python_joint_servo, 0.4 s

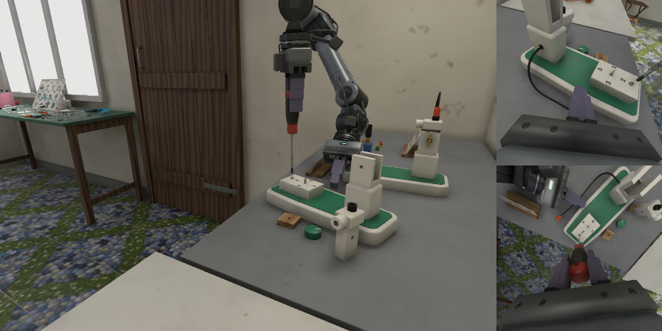R joints 82 2 -113 111 -70 -16 -18, 277 20 1041, 0 1 -100, 58 -81 0, 32. L joints 33 34 -86 68 -22 23 -160, 375 62 851, 3 -82 -57, -100 -3 -1, 0. Torso joints 641. Base. Camera 530 -627 1127, -48 82 -32, 87 50 -2
right.servo_j([1.435, 0.039, -1.981, 1.941, -1.221, -0.277, -0.310])
right.gripper.move(0.032)
left.servo_j([0.579, 0.590, -1.504, 1.190, -0.388, 0.407, -2.794])
left.gripper.move(0.000)
torso.move(0.641)
base.move(0.000, 0.000, 0.000)

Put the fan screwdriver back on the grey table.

right.servo_j([1.494, 0.068, -1.999, 2.018, -1.193, -0.282, -0.550])
right.gripper.move(0.023)
left.servo_j([0.580, 0.588, -1.504, 1.188, -0.387, 0.407, -2.794])
